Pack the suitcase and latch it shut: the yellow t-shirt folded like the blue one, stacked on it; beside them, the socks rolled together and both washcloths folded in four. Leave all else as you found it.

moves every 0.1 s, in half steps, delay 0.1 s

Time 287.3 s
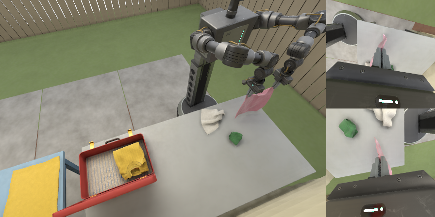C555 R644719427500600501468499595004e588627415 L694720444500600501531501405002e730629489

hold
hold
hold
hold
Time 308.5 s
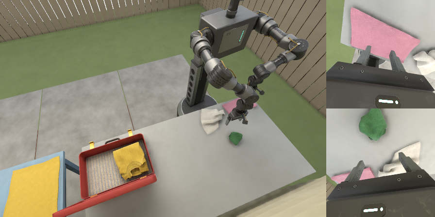C555 R624758395500600501407500463098e575652407 L661765454500600499412500452057e709661471

R513508466498478500500 L490508490502520500500
R508506477500486500500 L493506493500514500500
R502502488500492500500 L497504495500508500500
R501500496498496500503 L498502500
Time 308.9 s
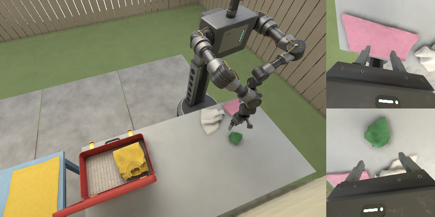C555 R625759389500600501412500452098e578654407 L660767452500600500408500462057e706662470

hold
hold
hold
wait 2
L500506500
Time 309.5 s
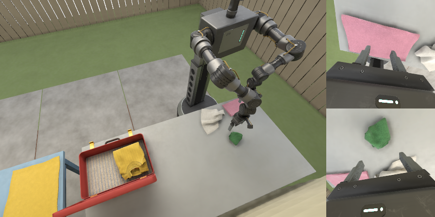C555 R625759389500600500413500451101e578653407 L659767452500600500408500462057e706662470

L498514500
L498524502500498500500
L498530502500498500503
L498538502
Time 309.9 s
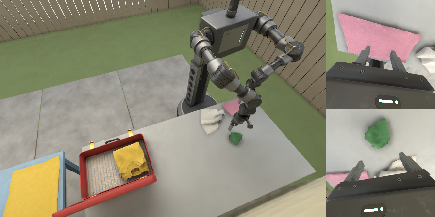C555 R625759389500600500413500451101e578653407 L659771452500600500408500461057e705666470

L496542501500498500500e492528500
L498540502e492528500
L496536499e492524500
L498528500
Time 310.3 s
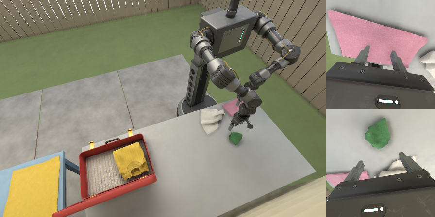C555 R625759389500600500413500451101e578654407 L658779452500600500408500460060e703672470

L498518502498498502500
L498508502
hold
L500500500
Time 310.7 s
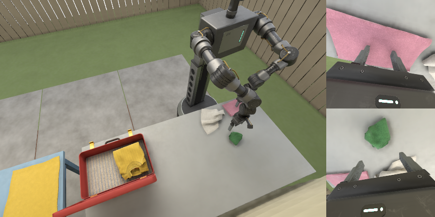C555 R625759389500600500413500451101e578653407 L658782452499600500409499459060e703674470

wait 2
L500504500
L500512500502502498500
L500520502
L500520502
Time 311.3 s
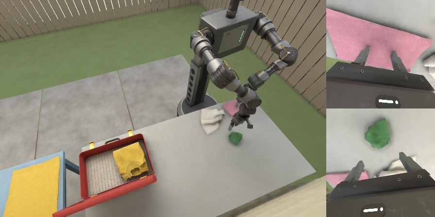C555 R625759389500600500413500451101e578654407 L658783452500600500408500460060e702675470

L502516500
L502510500
hold
L502506500
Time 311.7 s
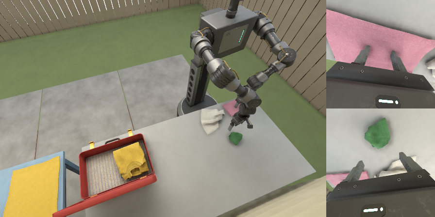C555 R625759389500600500413500451101e578653407 L658785452500600500408500460060e702677470

hold
R500500498
L502504500
hold
L502506500500500500495
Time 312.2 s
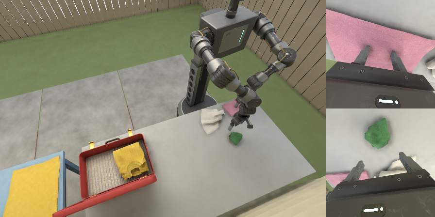C555 R625759389500600500413500451101e578654407 L658785452500600500408500460060e702677470

hold
hold
L502504500
L502504500500500498494
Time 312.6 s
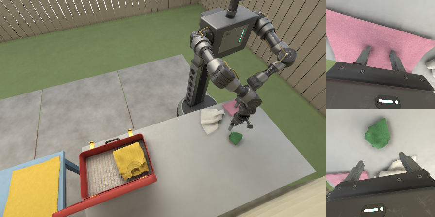C555 R625759389500600500413500451101e578654407 L658785452500600500408500460055e702677470

L502506500
hold
hold
L502504500500500500495
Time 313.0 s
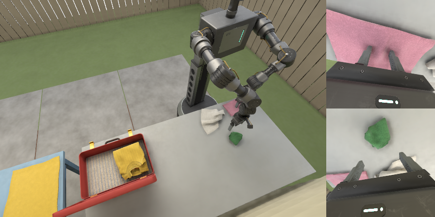C555 R625759389500600500413500451101e578653407 L658785452501600500408501460049e701677470

hold
L502506500500500500497
hold
L502504500500500500497
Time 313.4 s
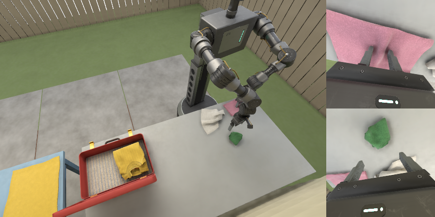C555 R625759389500600500413500451101e578654407 L658785452500600500408500460041e701677470

hold
L502506500500500500497
hold
L502506500500500500497
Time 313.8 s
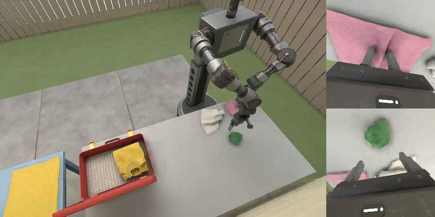C555 R625759389500600500413500451101e578654407 L658785452500600500408500460036e702677470

hold
L502504500500498500497
hold
L502506500500500500497
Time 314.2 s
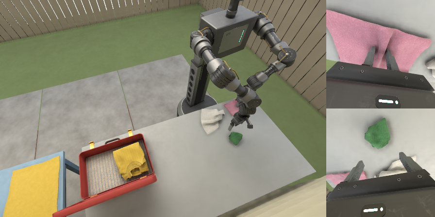C555 R625759389500600500413500451101e578653407 L658785452500600500408500460030e702677470

hold
L502506500500500500497
hold
L502506500502500500496
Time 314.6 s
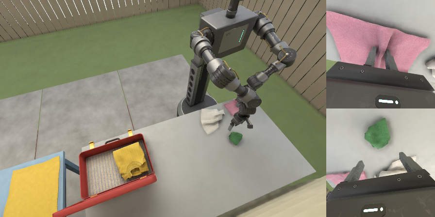C555 R625759389500600500413500451101e578653407 L658785452500600500408500460025e702677470

hold
hold
hold
L502504500500500498494
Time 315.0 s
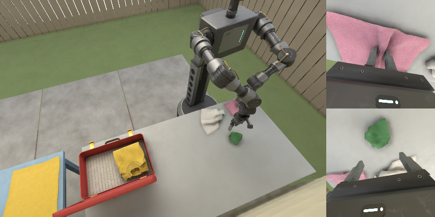C555 R625759389500600500413500451101e578654407 L658785452500600500408500460022e702677470

hold
L500506500
hold
L500506502500500500494
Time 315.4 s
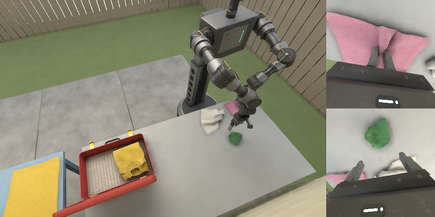C555 R625759389500600500413500451101e578653407 L658785452501600500408501460017e701677470

hold
L502506500
hold
L502504500500500500495
hold
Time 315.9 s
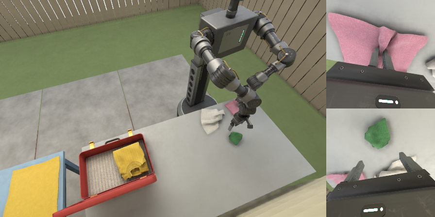C555 R625759389500600500413500451101e578653407 L658785452501600500408501460013e701677470

L502506502
hold
L502506500500498500495
hold
hold
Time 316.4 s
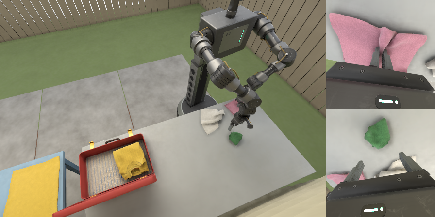C555 R625759389500600500413500451101e578653407 L658785452501600500408501460009e701676470

hold
hold
hold
L502504500
hold
L500506500
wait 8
L502504500
hold
hold
R505500493500496500500e502512500
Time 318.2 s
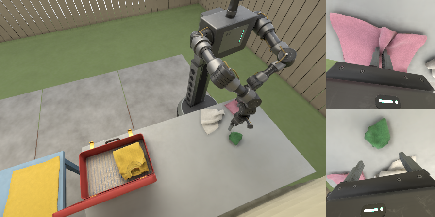C555 R625759389500600500413500451101e578654407 L658785452501600500408501460009e701676470

R509502485502492500503e504518501 Le507512505
R513504474502486500500e514524503 L502502500
R518508467500480500500e522526502 L502500500500500502500
R521510463500476500500 L502498500
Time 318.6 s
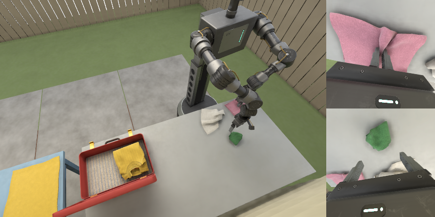C555 R627760385500600501416500445104e581658408 L658785452501600500408501460009e703677470

R521516463500472500505 L502494500
R518518469500470500500 L502492500
R515522476500472500500e530530512 L500490500
R509526485500478500500e519534510 L500488500
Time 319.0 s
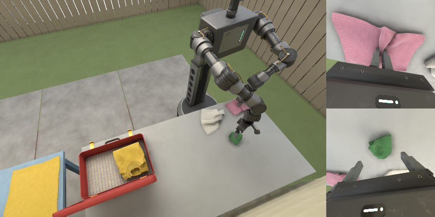C555 R631762379500600501427500432109e587661409 L658784452500600500408500460009e703677470

R503530493498486500500e509532506 L500486500
R501536496e505538505 L500482498
R500540498 L500480498
R498546500500500500500 L500480500
